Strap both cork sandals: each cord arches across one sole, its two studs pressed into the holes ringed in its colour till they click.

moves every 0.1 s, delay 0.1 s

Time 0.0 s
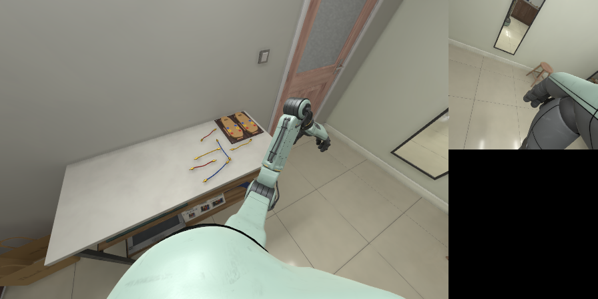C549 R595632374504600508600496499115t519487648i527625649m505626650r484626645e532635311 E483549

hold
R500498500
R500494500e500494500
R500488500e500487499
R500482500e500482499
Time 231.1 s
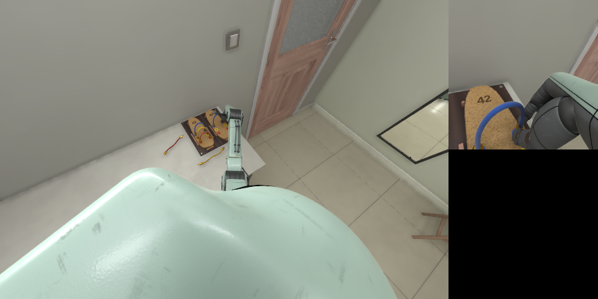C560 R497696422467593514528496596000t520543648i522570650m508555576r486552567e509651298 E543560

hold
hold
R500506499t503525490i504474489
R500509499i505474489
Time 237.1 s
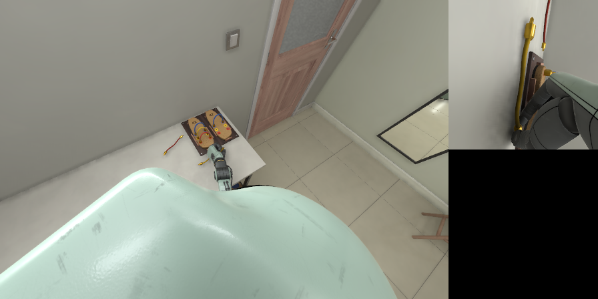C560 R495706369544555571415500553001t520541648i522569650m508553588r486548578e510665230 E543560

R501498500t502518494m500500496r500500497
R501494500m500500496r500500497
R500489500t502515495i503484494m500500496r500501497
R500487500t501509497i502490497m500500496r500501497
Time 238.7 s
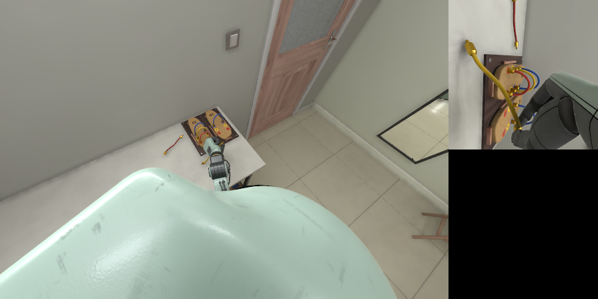C560 R493679363547558566420497560001t520541648i522568650m508554576r486551567e511665229 E543560

R462493513497515506500t502519494i503482493
R457501521497516507500
R457503524497516508500
R473506524499514510500
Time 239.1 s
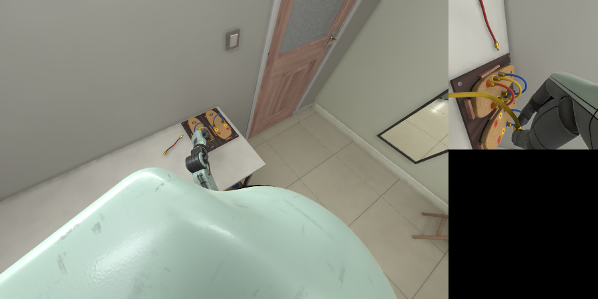C560 R478674367554566552436493576000t520541648i523568650m508554576r486552567e507666246 E543560

R494512523501512514500
R517518522502508516500
R534522520503503517500
R537528517501501517500
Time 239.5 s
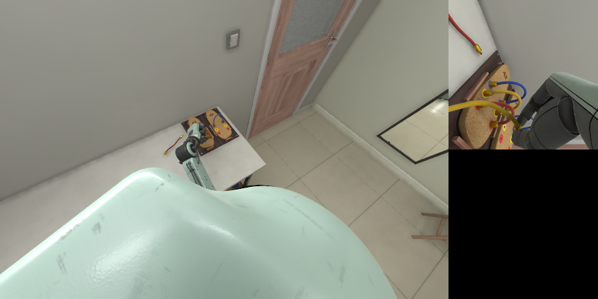C560 R474680377550576542454483587000t519541648i522568650m508554576r486552567e502665256 E543560

R532534515498501518500
R523534513495501515500
R514531509494499511500
R507523506495498507500
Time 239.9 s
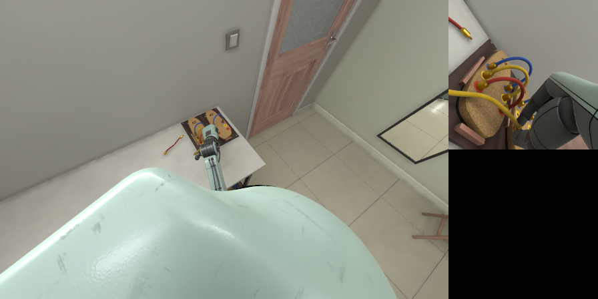C560 R486694384530588538461475589000t519541648i522568650m508554576r486552567e505666255 E543560

R504514503496499504500
R501507500t504517494i502484494m500501500
Rt503511496i501489496
Rt502508498i500492498
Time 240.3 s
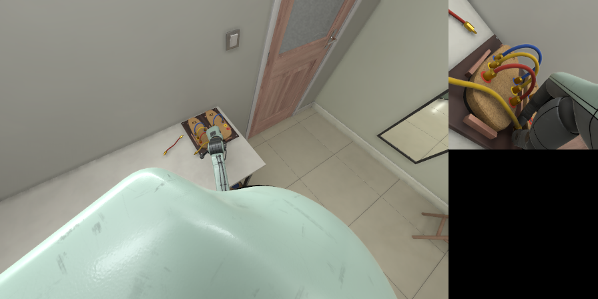C560 R487701385523592533461478590001t520541648i522568650m508554576r486552567e505665257 E543560

Rt502508498
hold
hold
Rt501505498i501495498
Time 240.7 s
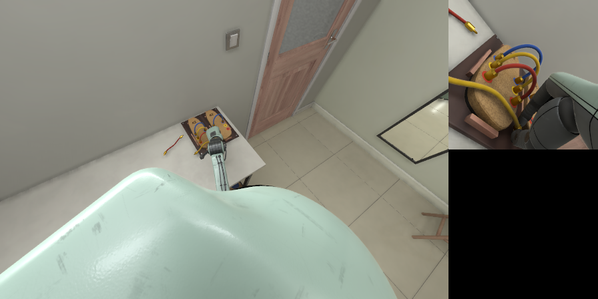C560 R487701385523592533461478590002t521541648i521569651m508554576r486552567e505665257 E543560

Rt500501500i500499500
Rt500499500i500501500
Ri500501500
Rt500499500i500501500
